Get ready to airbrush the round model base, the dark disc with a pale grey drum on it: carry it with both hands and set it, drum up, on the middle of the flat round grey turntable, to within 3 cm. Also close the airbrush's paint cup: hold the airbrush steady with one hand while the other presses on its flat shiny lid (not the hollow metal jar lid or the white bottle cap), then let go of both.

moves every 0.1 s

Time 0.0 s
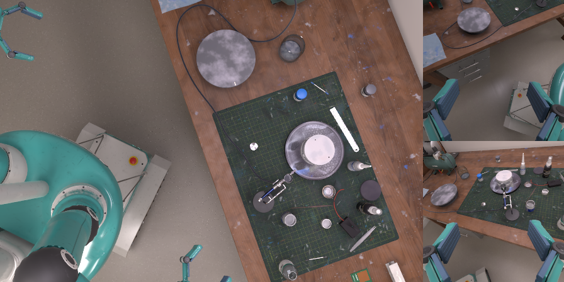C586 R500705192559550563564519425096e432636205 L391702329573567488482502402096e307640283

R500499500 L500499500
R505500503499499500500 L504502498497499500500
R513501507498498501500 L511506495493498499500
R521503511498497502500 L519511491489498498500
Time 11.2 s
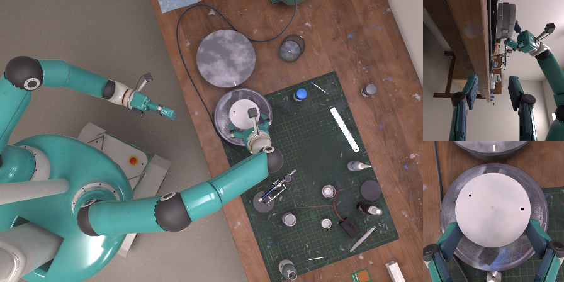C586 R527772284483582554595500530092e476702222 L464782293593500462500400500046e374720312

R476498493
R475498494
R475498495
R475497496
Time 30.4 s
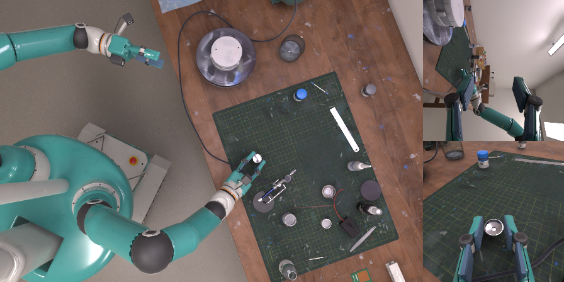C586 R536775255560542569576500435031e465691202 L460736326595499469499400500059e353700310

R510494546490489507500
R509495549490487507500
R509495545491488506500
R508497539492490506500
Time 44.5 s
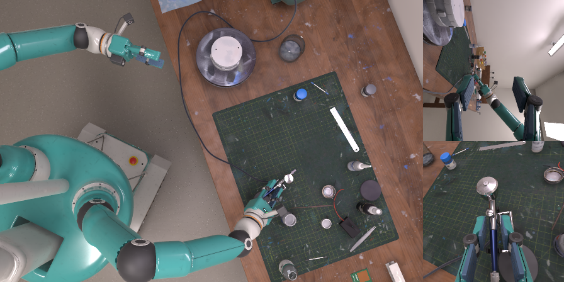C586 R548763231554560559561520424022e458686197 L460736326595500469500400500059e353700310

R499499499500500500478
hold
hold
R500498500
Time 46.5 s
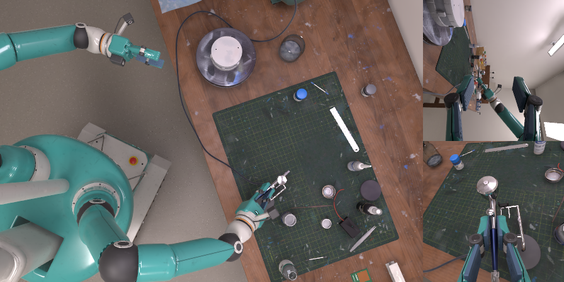C586 R541757231554560559561520424010e450681198 L460736326595500469500400500059e353700310

R488491518500498500500
R483491523500496500500
R479492529500495500500
R475493534501493500500
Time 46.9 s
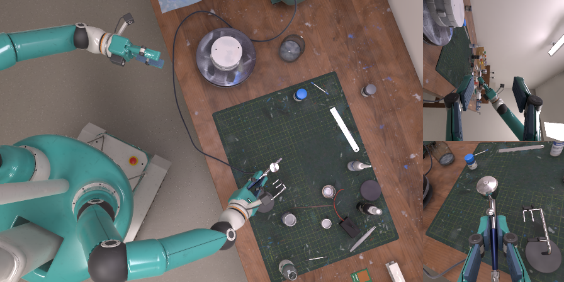C586 R534753241551561561565520426010e445679199 L460736326595500469500400500059e353700310

R474493535501492500500
R474493535500492500500
R473493535500493500500
R473493535501493500500
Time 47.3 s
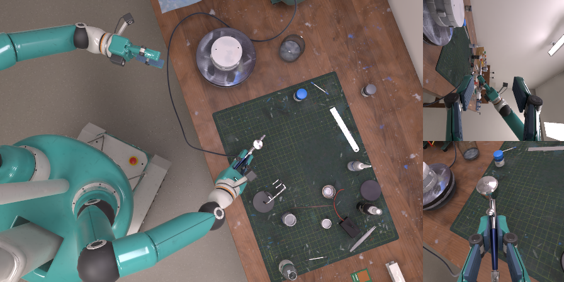C586 R523751257544561566572520434010e440677199 L460736326595500469500400500059e353700310

R474493535501492500500
R474493535500492500500
R474493535500492500500
R474493535501492500500 L501499499
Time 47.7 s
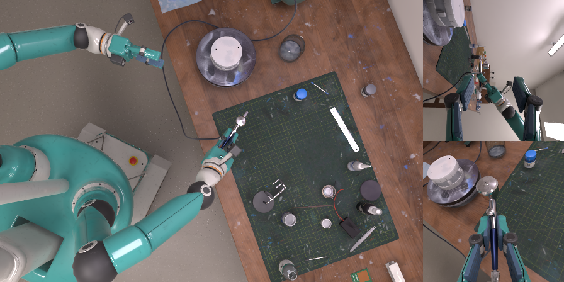C586 R512749273536561571580519443010e439676199 L460736326595500469500400500059e353700310

R474493535501493500500 L512501496
R474492535500493500500 L524503492
R474492535500492501500 L530505490
R475493533501492501500 L532505489
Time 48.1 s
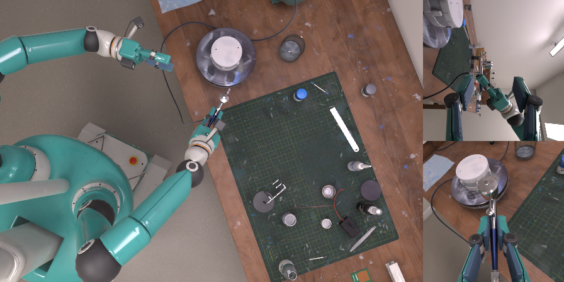C586 R501747289528561574585520452010e440677201 L469738323595500469500400500059e359703309

R478493530501493500500 L532505489
R481494525501495500500 L530505490
R485494520501496500500 L525504492
R489495515501497500500 L519502494
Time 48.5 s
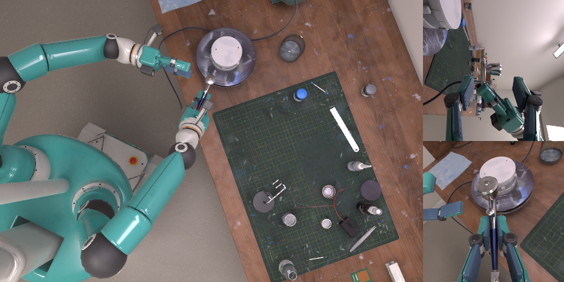C586 R493745301522560577589520459010e442677204 L482740319595500469500400500059e369709307

R493496508500498500500 L510500496
hold
hold
hold
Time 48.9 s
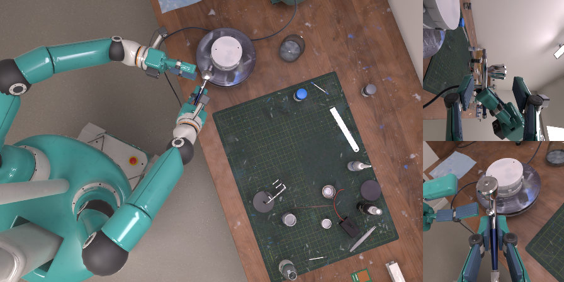C586 R491744303520560577590520461010e443677205 L485741318595500469500400500059e371710307

hold
hold
hold
hold
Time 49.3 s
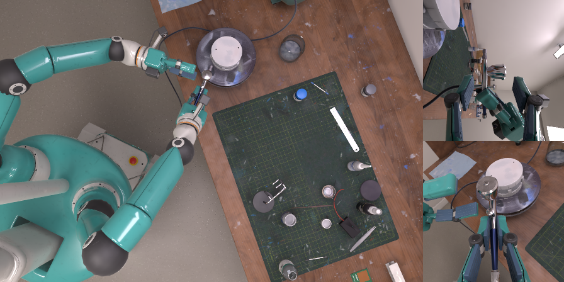C586 R491744303520560577590520461010e443677205 L485741318595500469500400500059e371710307

hold
L501499499
L508499497
L515498495500499501500
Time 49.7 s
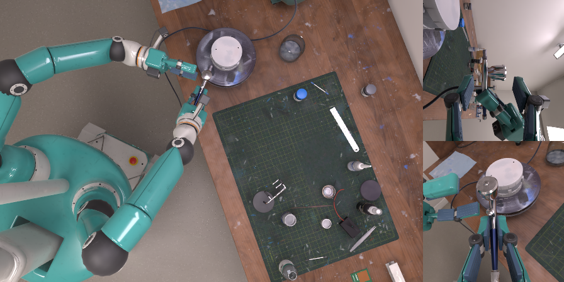C586 R491744303520560577590520461010e443677205 L486741317595500469500400500059e372711306

L519498493
L519499493
L516499495
L512499497
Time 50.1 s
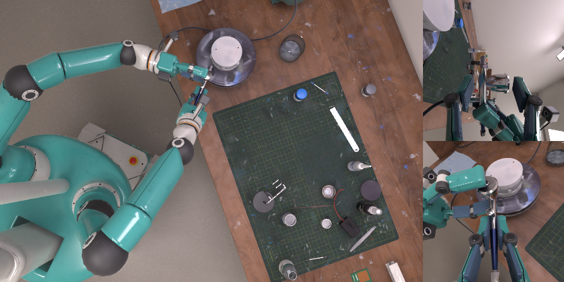C586 R491744303520560577590520460010e443677205 L494741315595501470501400500059e378715304

L506498497
hold
hold
L500498500501500500460
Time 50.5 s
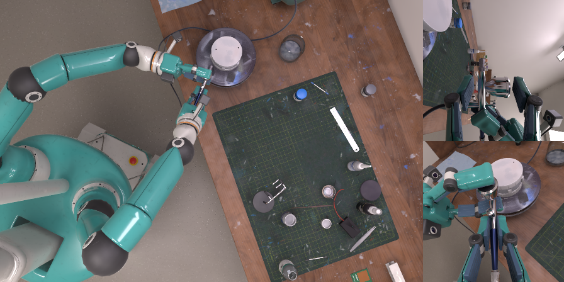C586 R491744303520560577590520461010e443677205 L496741314595500470500400500059e379715303

L500499500501500500460
L499499500500500500460
L499499500500500500460
L500498499500500500460
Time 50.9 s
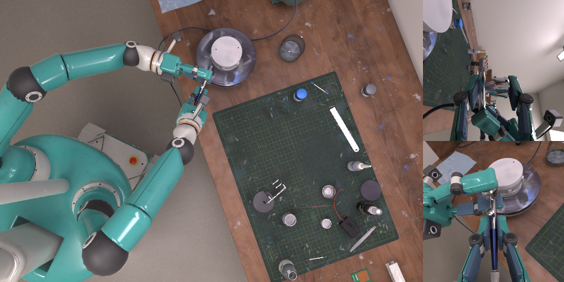C586 R491744303520560577590520461010e443677205 L496741314595501470501400499042e379715303

L500498499500500500460
L500498499500500500460
hold
hold
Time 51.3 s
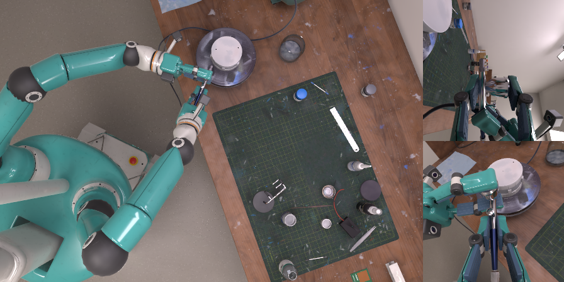C586 R491744303520560577590520460010e443677205 L496741314595501470501400499041e379715303

hold
hold
hold
hold
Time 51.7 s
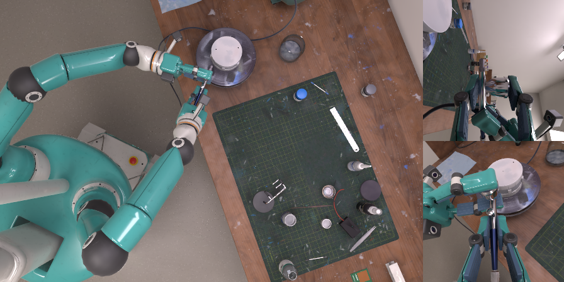C586 R491744303520560577590520460010e443677205 L496741314595501470501400499041e379715303

hold
hold
hold
hold
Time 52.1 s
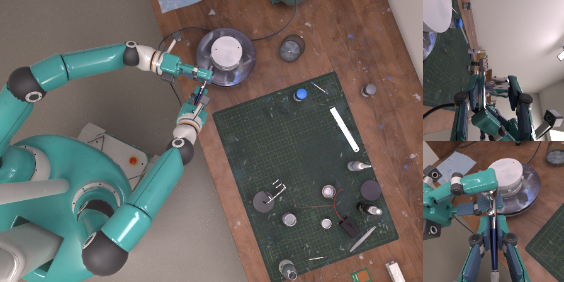C586 R491744303520560577590520460010e443677205 L496741314595501470501400499041e379715303

hold
hold
hold
hold
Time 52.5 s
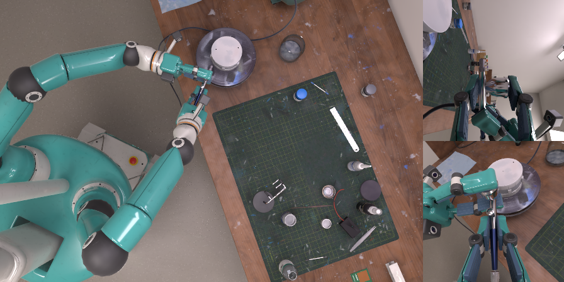C586 R491744303520560577590520460010e443677205 L496741314595501470501400499041e379715303

hold
hold
hold
hold
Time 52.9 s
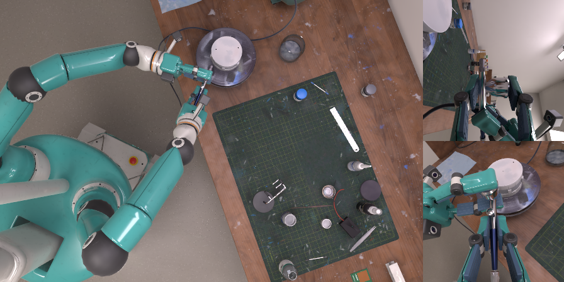C586 R491744303520560577590520460010e443677205 L496741314595501470501400499041e379715303

hold
hold
hold
hold
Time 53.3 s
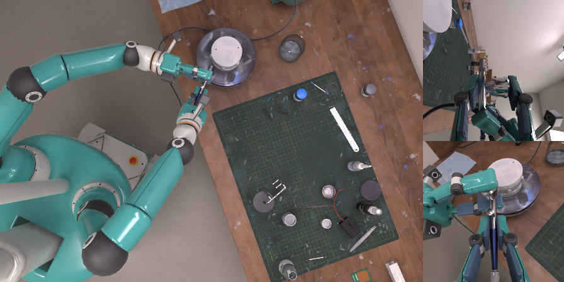C586 R491744303520560577590520460010e443677205 L496741314595501470501400499041e379715303

hold
hold
hold
hold
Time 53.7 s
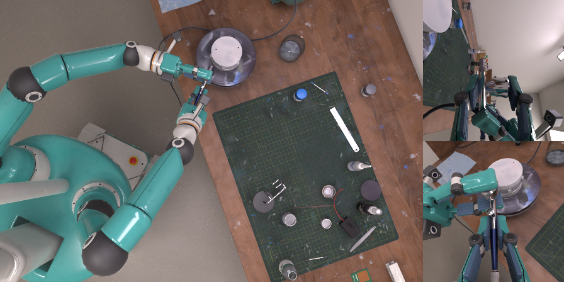C586 R491744303520560577590520460010e443677205 L496741314595501470501400499041e379715303

hold
hold
hold
hold
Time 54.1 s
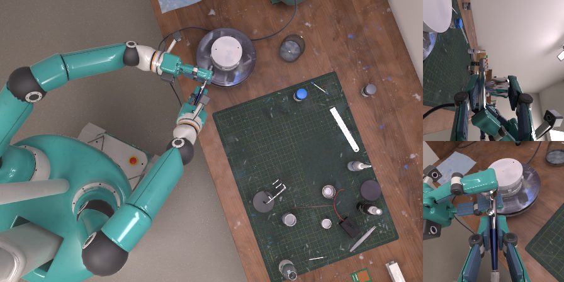C586 R491744303520560577590520460010e443677205 L496741314595501470501400499041e379715303

hold
hold
hold
hold
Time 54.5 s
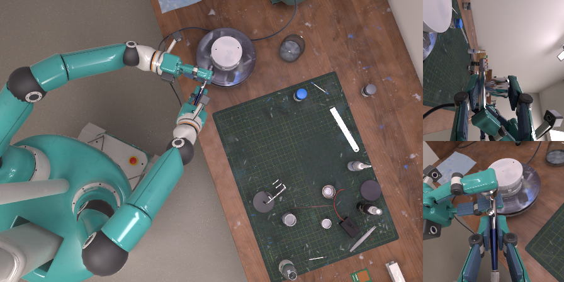C586 R491744303520560577590520460010e443677205 L496741314595501470501400499041e379715303

hold
hold
hold
hold
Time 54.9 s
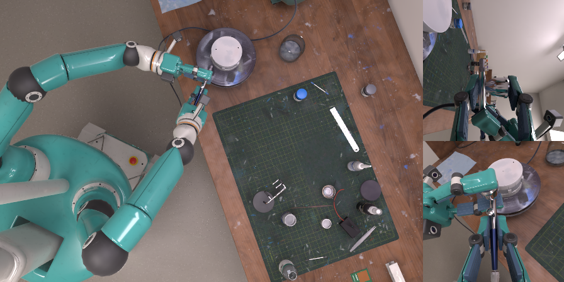C586 R491744303520560577590520460010e443677205 L496741314595501470501400499041e379715303

hold
hold
hold
hold
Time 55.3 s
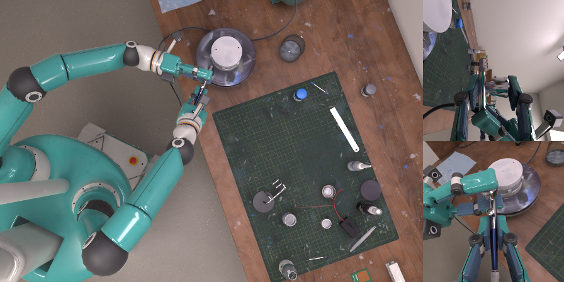C586 R491744303520560577590520460010e443677205 L496741314595501470501400499041e379715303

hold
hold
hold
hold
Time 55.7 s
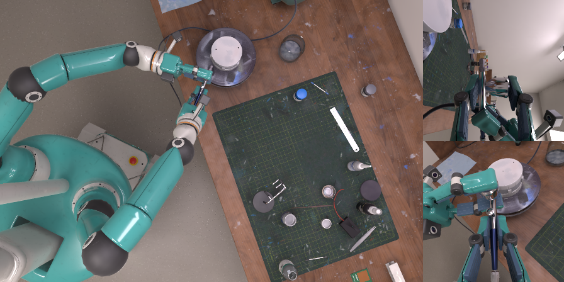C586 R491744303520560577590520460010e443677205 L496741314595501470501400499041e379715303

hold
hold
hold
hold
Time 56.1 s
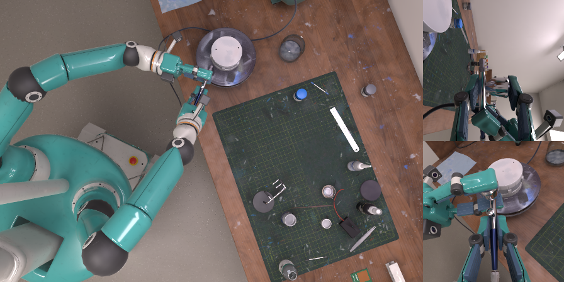C586 R491744303520560577590520460010e443677205 L496741314595501470501400499041e379715303

hold
hold
L500499500500500500513
hold
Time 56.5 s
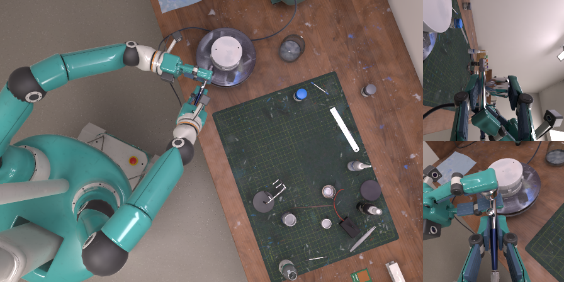C586 R491744303521560577590520460010e443677205 L496741314595501470501400499041e379715303

hold
hold
L499499499
L490498502
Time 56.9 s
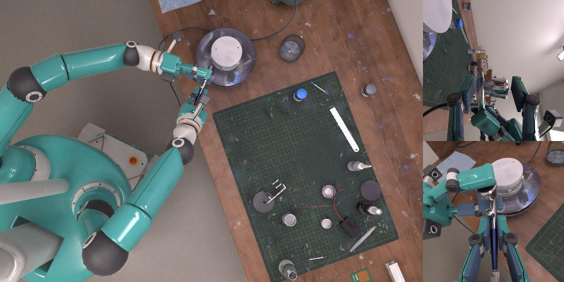C586 R491744303520560577590520461010e443677205 L496741314595501470501400499054e379715303

L478497506
L473496508
L476497507
L484498504
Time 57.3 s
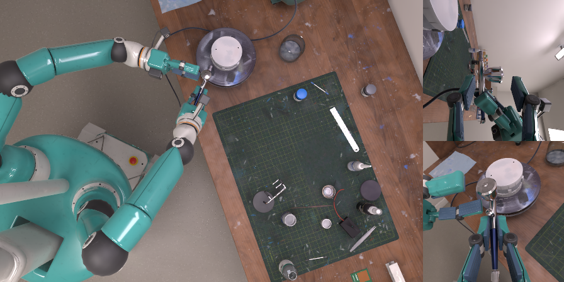C586 R491744303520560577590520460010e443677205 L486740317595501470500400500054e372710306

hold
hold
hold
L500499499
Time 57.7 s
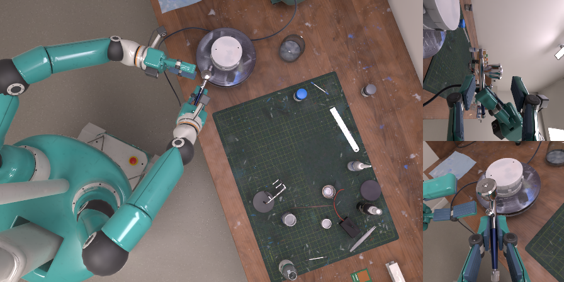C586 R491744303520560577590520461010e443677205 L484740318595501470501400499054e371709306

hold
hold
hold
hold
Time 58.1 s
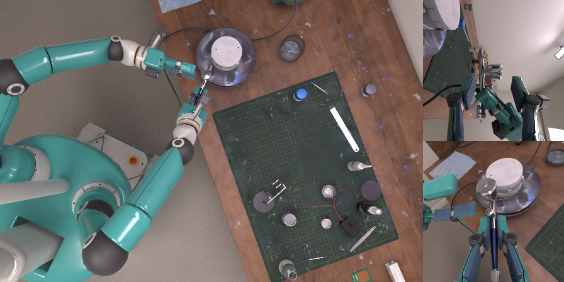C586 R491744303520560577590520461010e443677205 L484740318595501470501400499054e371709306

hold
hold
hold
hold
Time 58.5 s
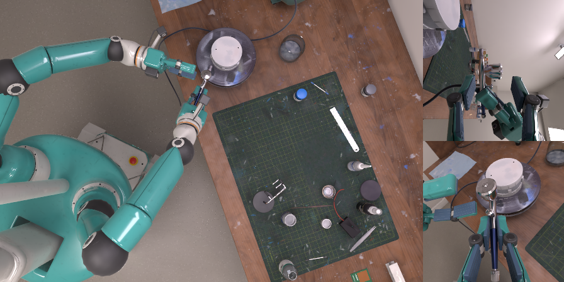C586 R491744303520560577590520461010e443677205 L484740318595501470501400500054e371709306

hold
R506499492501502500500 L493494502
R512501483501503500500 L486490504
R518501473501505500500 L483488504
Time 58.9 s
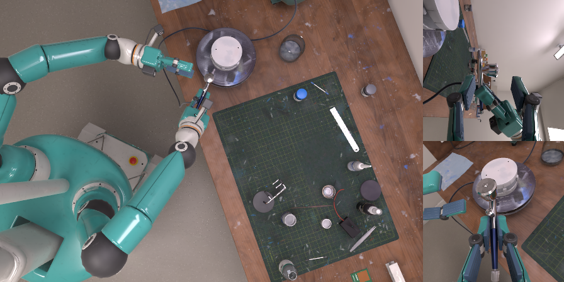C586 R493745300522560577589521459010e442677203 L482738319595501470501400500054e368707307

R522503468500507500500 L483489503
R525504465500507501500 L483489504
R525504464501507501500 L483489505
R526504464501508500500 L484489504
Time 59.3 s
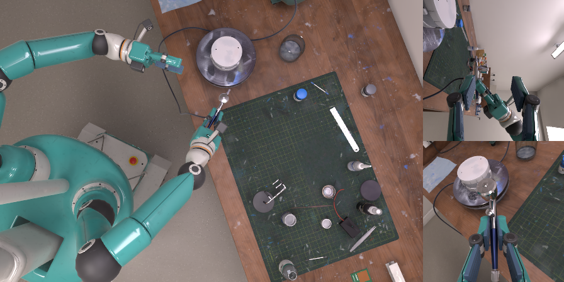C586 R504747285529559575584522450010e440676200 L474734321595501470501400500054e362702307

R526504464500508500500 L485489504
R526504464500508500500 L486490504
R526504463501508500500 L488492503
R526504463501508501500 L493494501
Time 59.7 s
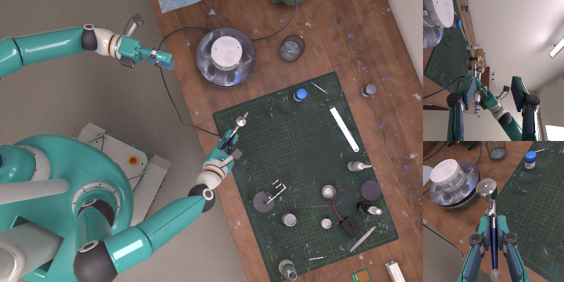C586 R515749268538558572577523441010e439676199 L468730323595501470501400499054e357699307

R526504464501508501500
R526504464500508500500
R526504464500508500500 L500499500
R525504465501507500500
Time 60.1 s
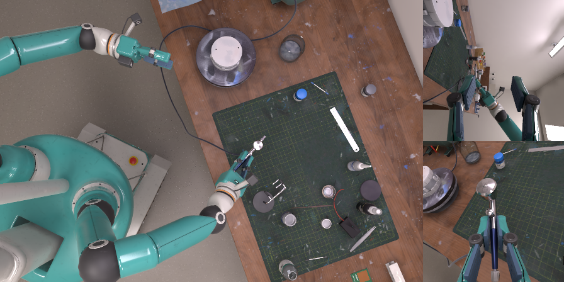C586 R526751252545558568570524433010e442677199 L468730323595501470501400500054e356699307

R525503466501507500500
R522503469501507500500
R518502473500506501500
R515501479500505500500
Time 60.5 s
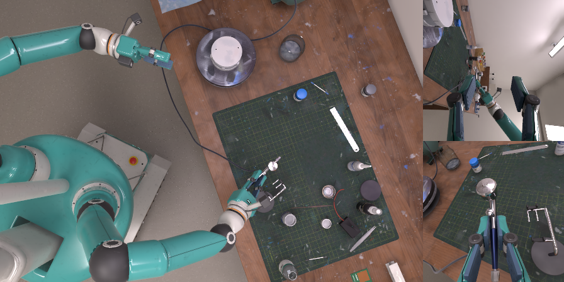C586 R535753239551557564563526427010e446679198 L468730323595501470501400499054e356699307

R512501484500504500500
R506500491
hold
R500498499
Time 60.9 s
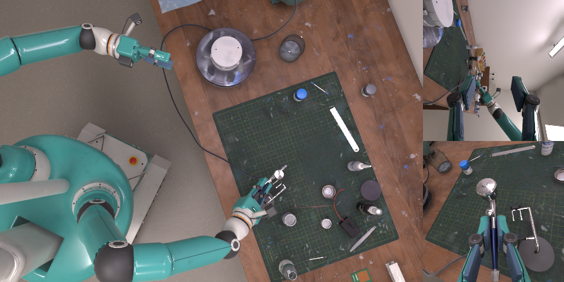C586 R539754234553558562560526425010e448680198 L468730323595501470501400499054e356699307

hold
hold
hold
hold
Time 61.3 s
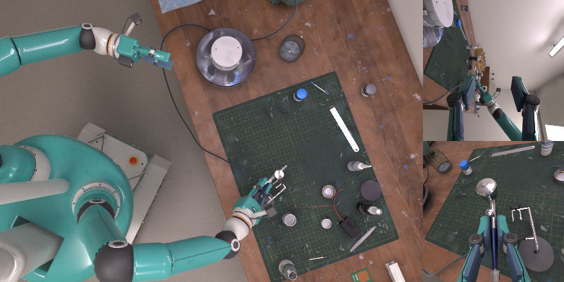C586 R539754234553558562560526425010e448680198 L468730323595501470501400499054e356699307

R503502495
R506505489
R508506487
R507505489
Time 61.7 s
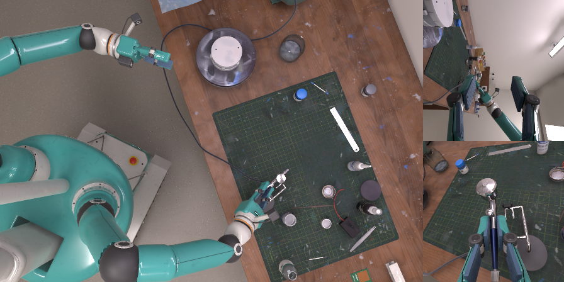C586 R541756231553557562560526425010e451682197 L468730323595501470501400499054e356699307

R508503492
R508503495
R509502499
R508501503
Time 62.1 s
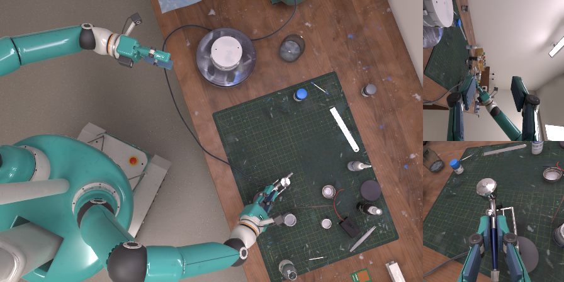C586 R545758228553558562560526425010e454684196 L468730323595501470501400499054e356699307

R507501505
R505503505
R504505504
R503506503
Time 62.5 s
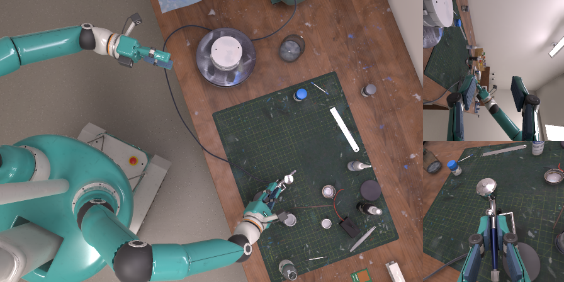C586 R547760231553558562560526425010e457686197 L468730323595501470501400499054e356699307

R502506501
R500506500
hold
R500500499
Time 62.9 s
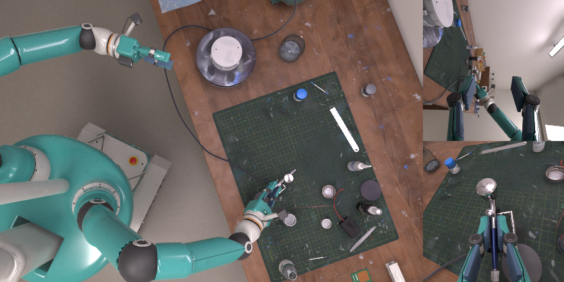C586 R548763231553557562560526425010e459687197 L468730323595501470501400499054e356699307

hold
hold
hold
hold
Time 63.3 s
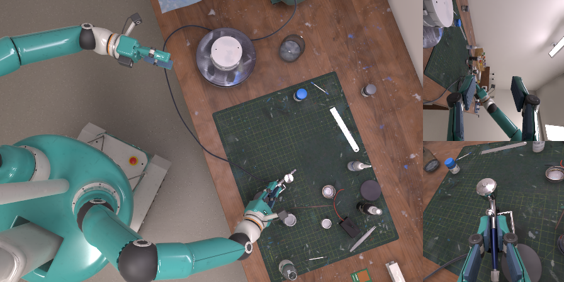C586 R548763231553557562560526425010e459687197 L468730323595501470501400499054e356699307

R500499500500500500512
hold
hold
hold
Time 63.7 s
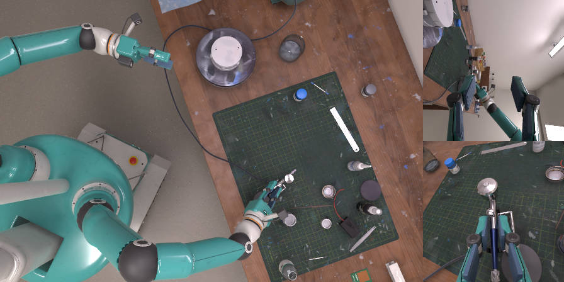C586 R548763231553557562560526425020e459687197 L468730323595501470501400499054e356699307

hold
hold
R499495498
R499488496
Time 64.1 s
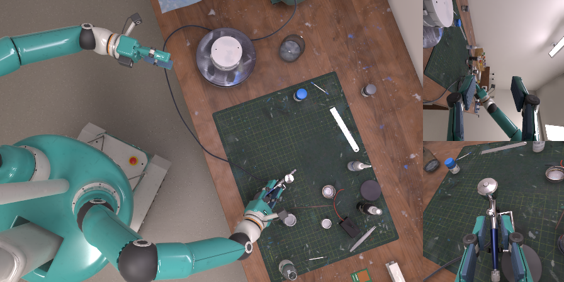C586 R548763231553557562560526425022e459687197 L468730323595501470501400499054e356699307

R500479495
R503472496
R505468498
R506466500
